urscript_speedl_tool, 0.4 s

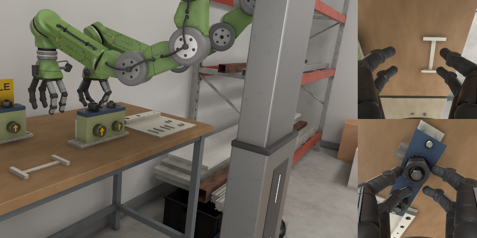R -296 281 1219, 0 100 0, -99 0 12, 45, tips 19 -30 147, 18 31 147, -18 16 144, -18 -16 143. L -397 262 1022, 1 100 0, 82 -1 -57, 70, tips 18 43 146, 18 -43 146, -18 -43 146, -18 43 147. Base. Camera 426, 2 25 97, 100 -9 0

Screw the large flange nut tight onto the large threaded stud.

speedl(in_tool([0.013, 0.031, 0.000, -0.01, -0.01, -2.10]), a=5) # right
rq_move(150) # right
set_thumb([0.000, -0.003, -0.001]) # right
set_index([0.000, 0.001, 0.000]) # right
set_middle([0.000, 0.027, 0.005]) # right
set_ring([0.000, -0.027, 0.005]) # right
speedl(in_tool([0.000, 0.000, 0.000, 0.00, 0.00, 0.00]), a=5) # left
rq_move(114) # left
set_thumb([0.000, 0.000, 0.000]) # left
set_index([0.000, 0.000, 0.000]) # left
set_middle([0.000, 0.000, 0.000]) # left
set_ring([0.000, 0.000, 0.000]) # left
set_base([0.000, 0.000, 0.000])
